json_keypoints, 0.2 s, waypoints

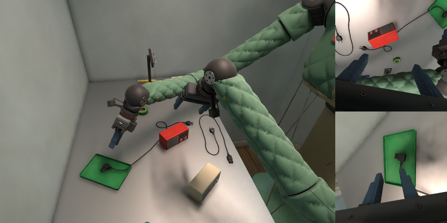R 992 -66 132, 53 28 -80, -31 -81 -49, 32. L 706 -36 277, 23 -44 -87, 94 -13 31, 88. Camera 921 522 743, -18 -75 -63, -97 23 0
{"right": {"points": [927.9, -99.9, 227.9, 1000.0, -44.9, 144.9, 983.5, -87.5, 119.0]}, "left": {"points": [678.4, 16.3, 381.4, 756.9, -42.9, 293.9, 655.3, -29.3, 260.2]}}

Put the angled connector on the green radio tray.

{"right": {"points": [924.9, -102.0, 236.4, 996.6, -47.0, 153.2, 980.0, -89.6, 127.3]}, "left": {"points": [678.8, 16.1, 381.1, 757.2, -43.0, 293.6, 655.6, -29.4, 259.9]}}
